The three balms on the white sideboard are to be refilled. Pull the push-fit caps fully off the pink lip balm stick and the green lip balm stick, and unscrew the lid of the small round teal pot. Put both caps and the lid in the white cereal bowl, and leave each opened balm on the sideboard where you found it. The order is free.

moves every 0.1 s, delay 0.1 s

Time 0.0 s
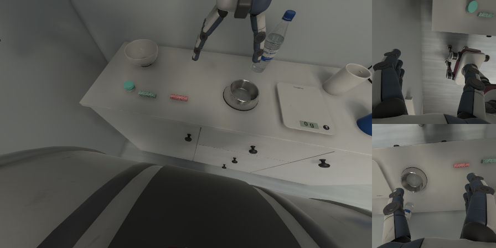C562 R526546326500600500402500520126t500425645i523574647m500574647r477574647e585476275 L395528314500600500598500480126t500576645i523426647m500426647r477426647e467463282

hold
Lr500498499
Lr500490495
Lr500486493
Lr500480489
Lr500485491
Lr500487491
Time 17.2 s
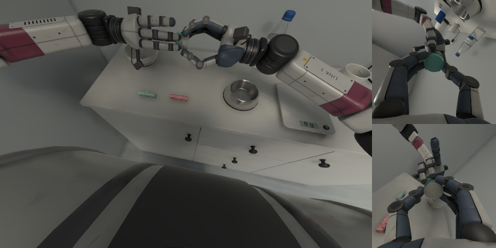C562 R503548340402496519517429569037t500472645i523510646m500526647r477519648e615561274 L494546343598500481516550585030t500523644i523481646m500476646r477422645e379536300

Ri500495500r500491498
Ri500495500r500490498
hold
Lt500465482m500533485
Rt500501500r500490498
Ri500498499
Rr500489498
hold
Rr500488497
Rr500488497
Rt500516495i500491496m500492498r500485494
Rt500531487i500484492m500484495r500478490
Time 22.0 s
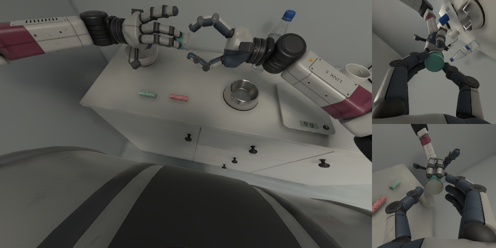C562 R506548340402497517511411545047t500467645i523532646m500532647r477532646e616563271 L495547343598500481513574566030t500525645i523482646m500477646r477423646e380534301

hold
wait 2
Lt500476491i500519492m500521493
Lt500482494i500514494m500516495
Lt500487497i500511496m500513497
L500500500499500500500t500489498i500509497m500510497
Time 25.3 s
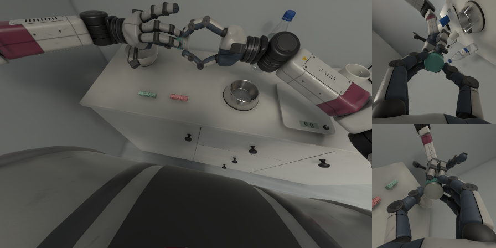C562 R503548340401497517510410542036t500471645i523517647m500525647r477517647e614563274 L495547343598500481512577563030t500524644i523481646m500476646r477422645e380534301

Ri500495500r500495500
Ri500495500r500495500
Ri500494500r500500499
Ri500494499r500501499 Lt500469486i500523490m500527490
Ri500493499 Lt500466483i500526488m500529488
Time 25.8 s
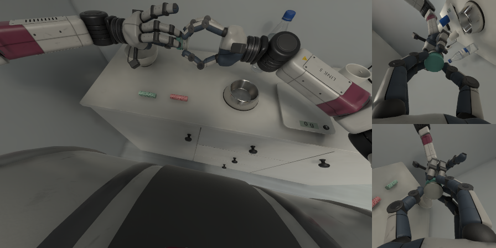C562 R503548340401497517510410542036t500471645i523512647m500525647r477513647e614563274 L495547343598500481512577563030t500524644i523481645m500477646r477422645e380534301

Ri500494500 Lt500464482i500527488m500531487
Rt500511497i500495498m500493498r500494498
Rt500522493i500491495m500488496r500489496
Rt500529488i500488493m500484495r500485494
Rt500526489i500490495m500483495
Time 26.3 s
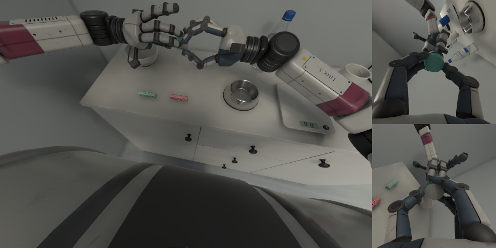C562 R502548340401497517510410542031t500475644i523503645m500524647r477511646e614563274 L495547343598500481512577563030t500524644i523481645m500476646r477422645e380534301

Rt500527488i500491496m500479493r500484494 L499500500t500463480i500529486m500532485
Rt500530486i500491496m500476492r500482493
Rt500533483i500491495m500474490r500481491
Rt500534482i500491495m500473490r500481490
Rt500534482r500480491 L499500500499500500500
Ri500491496m500472490 L499501500493500501500
L499501501486500503500
L499501501483501504500
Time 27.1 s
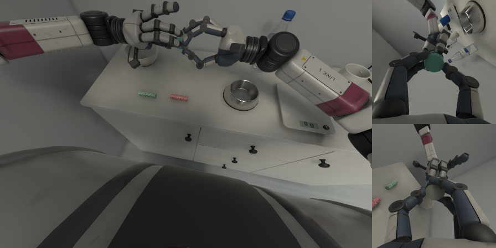C562 R502548340401497517510410542029t500477643i523499643m500525647r477510646e614563274 L495547343598500481512578562030t500524644i523481646m500476646r477422645e380534301

Ri500493497m500472489r500481490 L499501501482501504500
R501500500501500500500 L499502500481500504500
L499502500481500504500
Rt500534482i500491495m500472489r500485492 L499502500481500504500
R502499500 L499502501481500504500
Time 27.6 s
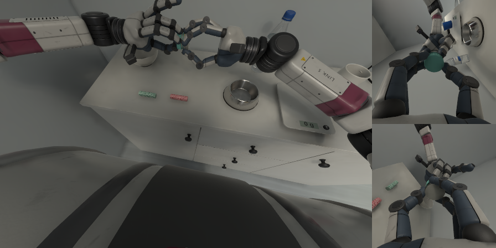C562 R502548340401497517510410543029t500478643i523500644m500524647r477505644e614563274 L495547343598500480507594533030t500524644i523482645m500476646r477422645e381532302

Ri500489494m500472489r500490494 L498502501481500504500
L498502501482500505500
Ri500486493r500491495 L498501501488500504500
Ri500485493m500473490r500492496
Rm500474491
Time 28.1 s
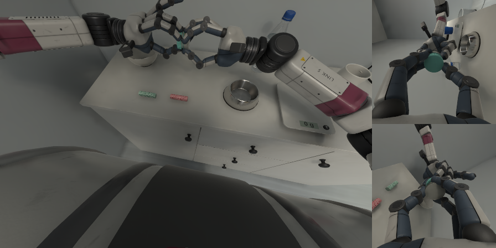C562 R502548340402496517511411544029t500478643i523503645m500525646r477502643e614563274 L495547343598500480502600507031t500524644i523482646m500475646r477422645e381530302

hold
L498501501495500501500
L498502501490500502500
L497502501486499504500
L497502502483499505500
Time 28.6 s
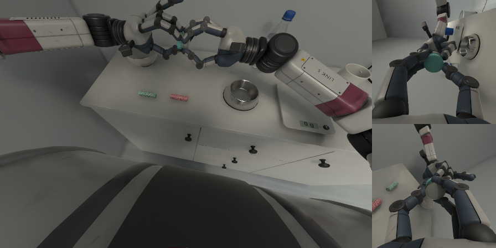C562 R502548340402496517511411545029t500478643i523504645m500525647r477503644e614563274 L495548343598499480501600501032t500524644i523482646m500474646r477422645e381530302

L496501502483500504500i500526487m500536484
L496502503488500503500
Li500523488m500535485
hold
hold
L498501504500499501500
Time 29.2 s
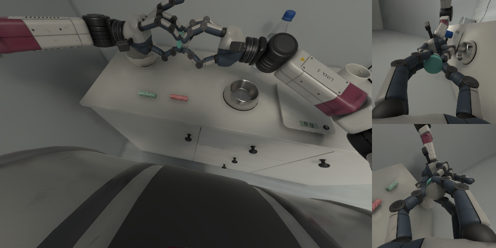C562 R502548341402496518512412546029t500479643i523503645m500525647r477503644e614563274 L495548343598499479499599488033t500523644i523485645m500473646r477422645e381529302

L498501503506499500500
L498500503510499499500i500524488m500538484
Rt500532483m500471488 L498500503513499498500
Rm500469487 L498500502514499498500m500537484
L499500502515500498500
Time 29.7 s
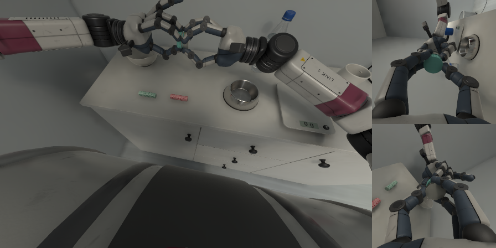C562 R502548341402496518511411543028t500479643i523503645m500525647r477504644e614563274 L495547343598499480502600502032t500523644i523484646m500474646r477422645e381530302

Rm500467486 L499500502514500499500
Ri500502502m500466486 L499500502512499499500
Ri500505503m500465485 L498500502508499499500
hold
hold
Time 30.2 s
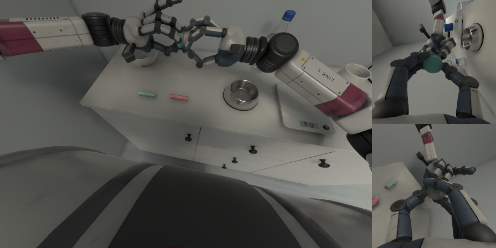C562 R502548340402497517510409541028t500482643i523489638m500528647r477501643e614563274 L495547343598499480506596526032t500523644i523483646m500474646r477422645e381531302

Rt500528485i500503503m500469489r500498501 L498502502497500502500t500466483i500524489m500533487
Rt500523488i500506504m500472490r500502502 L498502502493500503500t500471487i500519492m500528490r500501500
Rt500518493i500509506m500475492r500505504 L498502502495499502500t500477491i500515494m500524492r500502500
Rt500515494i500510505m500476492r500507503 Lt500483494i500510496m500519494
Rt500512495i500511506m500477493r500508503 Lt500486496i500507497m500516496
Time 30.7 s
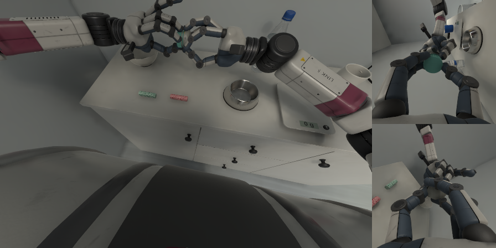C562 R502548340402497517510409541029t500482643i523490640m500529647r477498643e614563274 L495547343598499480505598519032t500524644i523483646m500474646r477424646e381531302

Rt500511496m500478493r500509503 Lt500490497i500505498m500514497r500501501
Rt500509496i500511506m500478494r500509504 Lt500492498i500503499m500511498
Ri500511506m500479494r500510504 L499501501500500501500m500512497r500499500
Rt500508497i500511506r500510505 Li500504499m500514496
Rm500478494r500511505
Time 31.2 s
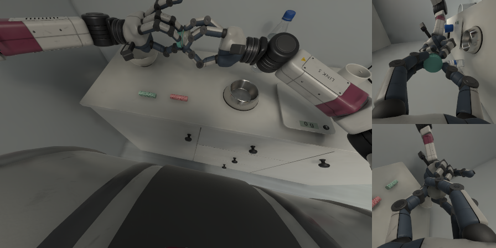C562 R503548340401497517510410542030t500482643i523492641m500530648r477499643e614563274 L495547343598499480505598519034t500525645i523482646m500473647r477425646e381531302

Ri500511506 L500500500500500500500
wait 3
Rt500506498i500512506m500479494r500511505 Lt500492497i500503499m500511497r500499499
Rt500503499i500513507m500481496r500513505 Lt500497499i500501500m500505499r500499500
Rm500481495 Lt500501500i500499500m500499500r500501500
Ri500513506m500478494r500512504 L500501502r500501500
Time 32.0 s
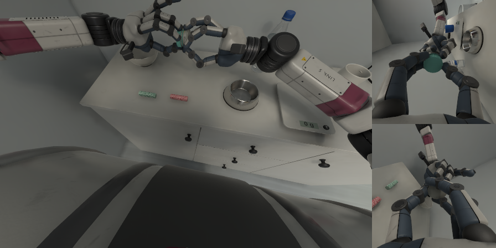C562 R503548340401497517510410542031t500482644i523493641m500531648r477501644e614563274 L495547343598498480505598518035t500525645i523481646m500473646r477423645e381531302

L500501504500499502500m500501500
Ri500511505m500480495
Rt500505498i500508504m500478494 L501501502i500501500
Rt500505498 L501501501
Rt500506497i500507503m500477493r500509504 Lt500494500i500498501m500501500r500473484
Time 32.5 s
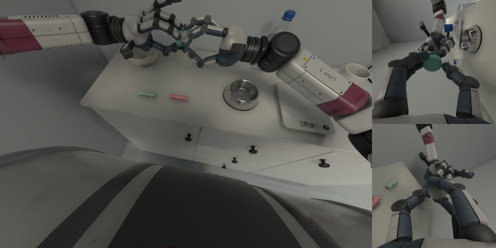C562 R503548340401497517510410542031t500481644i523496643m500530648r477502644e614563274 L494547344598500481504598518038t500526645i523480646m500471647r477424645e381530302

Rt500507497i500506503
Rt500508497 Lt500496499i500501500m500504499
Rm500478494 Lt500482493i500515495m500517495r500497497
Lt500469484i500526489m500529490r500504503
Ri500506503 Lt500464479i500530486m500534487r500506505
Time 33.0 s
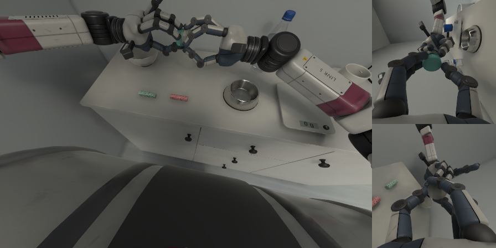C562 R503548340402497517510410542031t500481644i523496643m500530648r477502644e614563274 L494547344598500480504598518035t500523645i523480646m500470647r477399631e381530302

Rm500479494 Li500528487r500506505
Lt500465480i500528487m500535487r500506505
Lr500507505
L500500501501500500500m500535486r500507504
Lr500504502
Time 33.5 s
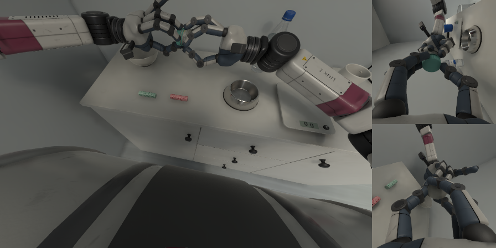C562 R503548340402497517510410541031t500481644i523496643m500530648r477503645e614563274 L495547344598500480504598518033t500521644i523483645m500471646r477408638e381531302

Lr500504503
Rt500505498i500507503m500482495 Lr500506503
R499500500t500502499i500508504m500484496 Lr500505503
Rt500501499i500509504 Lr500501500
Rt500500499i500510505m500485497 Lt500466481r500502501
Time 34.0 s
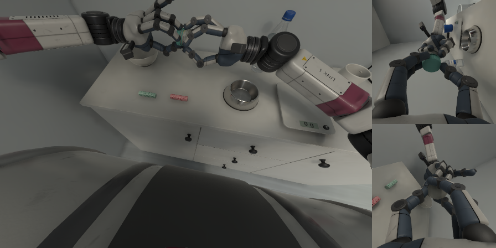C562 R503548340402497517510409541032t500481644i523496643m500531648r477503645e614563274 L494547344598500480504598518032t500521644i523483645m500471646r477417643e381531302

Rt500499500m500486497
hold
hold
R500500500i500506502m500492498r500505501
R502500499i500501500m500499500r500501500
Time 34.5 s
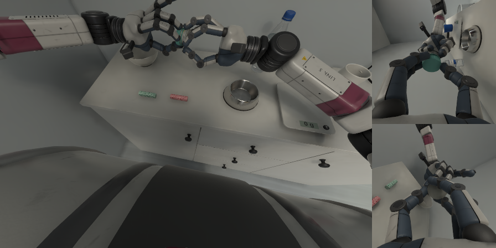C562 R503548340401497517510410541034t500479644i523497643m500531648r477504645e614563274 L494547344598500480504598519032t500521644i523483645m500471646r477419644e381531302

R504500499t500499500m500501500
R506500499t500497500i500503500m500502500r500503500
R508500499t500496500i500504501m500503500r500505501
R511500498t500493500i500511501m500505499r500511500
R514500498t500485501i500529502m500511498r500524501
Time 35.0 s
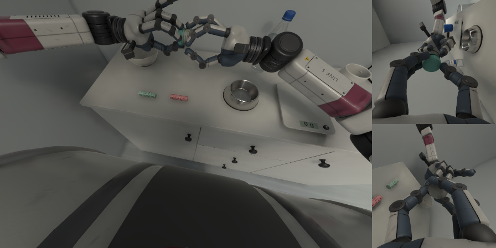C562 R505548340401497517510410542042t500476644i523499644m500536649r477506645e615563273 L495547344598500480504598519028t500518643i523485645m500473646r477419644e382531302

R514499498t500488501i500540501m500509498r500527501 Lt500469481i500525487m500531488r500501500
R515498499t500493501i500539500m500505498r500532500
R508501498t500498500i500516500m500498499r500514500 Lt500472485i500518492m500527491r500502501
R504501499i500501501m500493500r500502501 Lt500477489i500514494m500522494r500503501
Ri500495501m500491500
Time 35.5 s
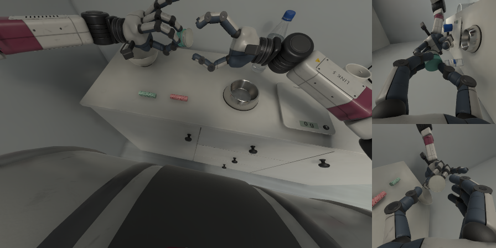C562 R510548339401497517510410542061t500465645i523538645m500544646r477538646e618563269 L494547344598500480504598519024t500517643i523490644m500475645r477420645e381531302

Ri500495501m500491500r500496501 Li500513494
Rm500493500
L499500500501500501500
L493504500505501505500
L485508500510503510500
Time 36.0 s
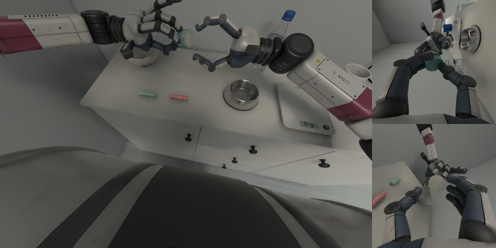C562 R511548339401497517510410542050t500465645i523533646m500534646r477533647e618563269 L494547344598502480502598520024t500518643i523491643m500476645r477423645e381530302

L478512501515504516500
L473515501518505520500
L471516500520506521500
L470516500521506521500t500473486i500515493m500524492r500499500
L470516501521506522500t500469483i500518491m500527490
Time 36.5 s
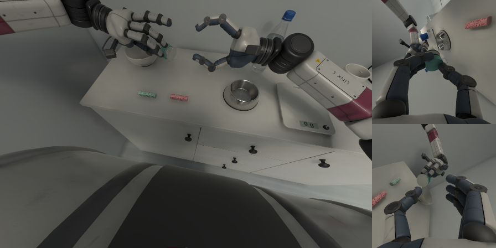C562 R511548339401497517510410542050t500465645i523533646m500533646r477533647e618563269 L481556345590539479476583550024t500518644i523491643m500476645r477423645e378522298

L471516500521506522500t500466479i500520489m500530488
L472517500521505522500
L471517499520505522500
L471517499520506522500
L472518499521506522500
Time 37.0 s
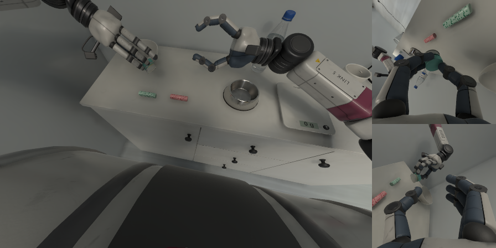C562 R510548339401497517510410542050t500465645i523533646m500533646r477533647e618563269 L464566345564576494456543579024t500518644i523491643m500476645r477422645e374514291

L472518499521506522500
L471518499521506522500
L472518499521505522500e492503488
L475517498520505522500e492511491
L481515499517504519500e494511495
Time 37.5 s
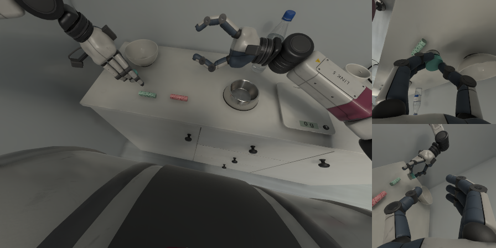C562 R511548339401497517510410542050t500465645i523533646m500533646r477533647e618563269 L448576345530593523458491590024t500518644i523491643m500476645r477422645e369513283

L487513500514503514500
L489517499508502508500t500468481i500519490m500528489r500501500
R500500500 L490522499t500473486i500514493m500523492r500502500
L494523501t500476488i500512494m500521493
L498520500
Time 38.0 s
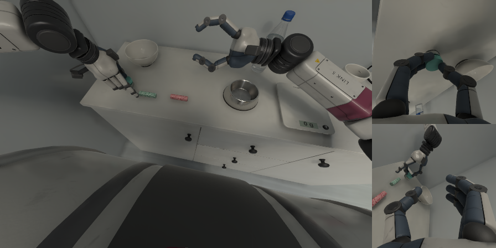C562 R511548339401497517510410542050t500465645i523533646m500533646r477533647e618563269 L441585345515592537465470589024t500518644i523491643m500476645r477423646e366519281

L500512500r500499500
hold
L500500500
hold
Lr500499500
Lt500484493i500504498m500515496r500493497
Lt500501499i500490502m500503500r500485492
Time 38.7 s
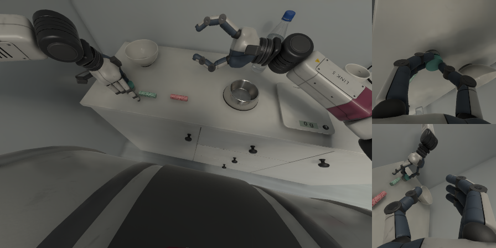C562 R511548339401497517510410542050t500465645i523533646m500533646r477533647e618563269 L441590345515592537465470589024t500518644i523491643m500476645r477422645e366520282

Lt500512501i500480503m500495501r500477485
Lt500514501i500479503m500494501r500482487
Lt500514502m500493501r500490492
Lt500507501i500494501m500497501r500495496
Li500499500m500499500
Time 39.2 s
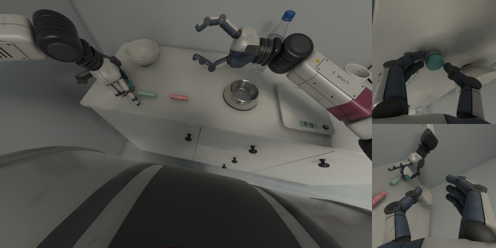C562 R511548339401497517510410542050t500465645i523533646m500533646r477533647e618563269 L441590345515592537465470589043t500531645i523470647m500470647r477399631e366520282

L500499500499500501500t500504500i500497500m500496500
L501493502494500503500i500496500
L503487504489500505500i500497500
L505488504483500507500
L505493505479500508500
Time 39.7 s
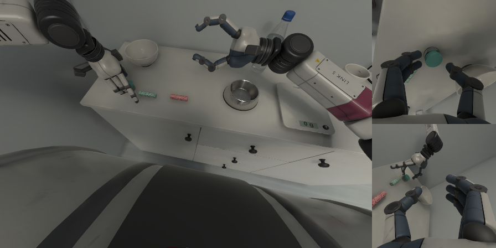C562 R511548339401497517510410542050t500465645i523533646m500533646r477533647e618563269 L441587346510596526467479592051t500535645i523467647m500467647r477397629e370516286

L505497505481500508500
L504498503485500506500
L502498501492500503500
hold
L500501500
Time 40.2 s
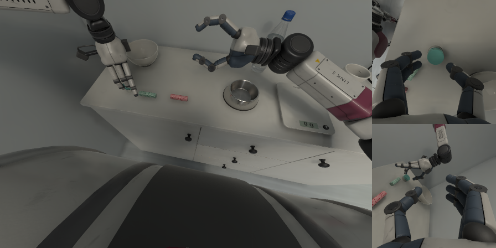C562 R511548339401497517510410542050t500465645i523533646m500533646r477533647e618563269 L443585347500600500468500595051t500535645i523467647m500466647r477397629e383507298

L500501500500500500500
L500501501t500499500m500501500
L499506502
L499512502
L500514502
